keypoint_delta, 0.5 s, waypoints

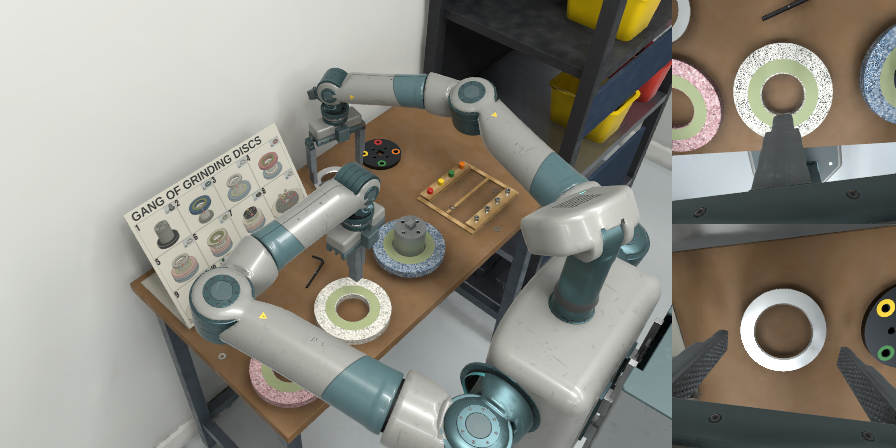R -21 1214 1328, 1 100 -1, 86 0 51, 128. L 21 1128 903, 0 100 0, 65 0 76, 0. Base. Camera 1275, -1 73 68, 100 2 0

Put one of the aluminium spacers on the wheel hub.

R496547503498500504499499502 L500500500501500500501500500 B500500500
